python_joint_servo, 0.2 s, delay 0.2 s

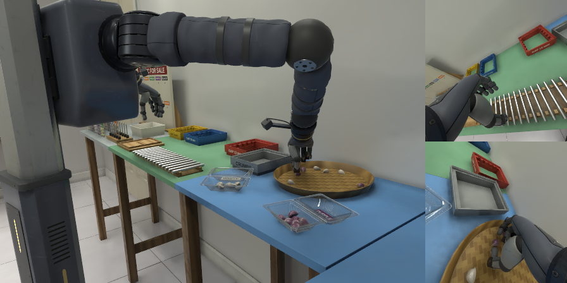R joints 80 67 -114 95 85 -21 -4, 527 -334 20, 0 0 -100, 84 54 0, 19, tips 16 23 106, 17 71 108, 6 44 74, -10 40 66, -21 39 59. L joints 80 69 -88 142 46 -78 78, 420 220 185, 0 0 -100, -100 0 0, 60, tips 15 -10 124, 21 -84 125, 4 -84 125, -12 -85 122, -27 -87 109. Torso joints 698. Camera -387 -807 352, 73 65 -22, 66 -75 -5
right.servo_j([1.396, 1.163, -1.987, 1.653, 1.482, -0.361, -0.066])
right.gripper.move(0.019)
right.move_thumb(0.016, 0.023, 0.106)
right.move_index(0.017, 0.071, 0.108)
right.move_middle(0.006, 0.044, 0.074)
right.move_ring(-0.010, 0.040, 0.066)
right.move_little(-0.021, 0.039, 0.059)
left.servo_j([1.391, 1.200, -1.542, 2.472, 0.794, -1.366, 1.355])
left.gripper.move(0.060)
left.move_thumb(0.015, -0.010, 0.124)
left.move_index(0.021, -0.084, 0.125)
left.move_middle(0.004, -0.084, 0.125)
left.move_ring(-0.012, -0.085, 0.122)
left.move_little(-0.027, -0.087, 0.109)
torso.move(0.698)

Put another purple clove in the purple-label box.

right.servo_j([1.276, 1.116, -1.799, 1.474, 2.031, -0.553, -0.881])
right.move_little(-0.021, 0.039, 0.058)
left.servo_j([1.391, 1.201, -1.542, 2.472, 0.794, -1.365, 1.354])
left.move_thumb(0.015, -0.009, 0.124)
left.move_index(0.021, -0.085, 0.125)
